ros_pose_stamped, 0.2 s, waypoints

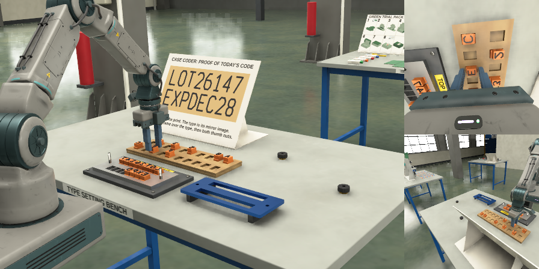R 621 59 37, 0 -1 -100, 98 -20 0, 33. Base. Camera -609 -857 535, 82 49 -29, 50 -86 -5
pose: {position: {x: 0.6214, y: 0.0587, z: 0.0369}, orientation: {x: 0.774, y: 0.633, z: -0.001, w: 0.004}}
gripper: {position: 0.0327}
base: {forward: 0.0000, left: 0.0000, turn_left: 0.000}

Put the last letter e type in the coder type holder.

pose: {position: {x: 0.6211, y: 0.0584, z: 0.0346}, orientation: {x: 0.772, y: 0.635, z: -0.001, w: 0.005}}
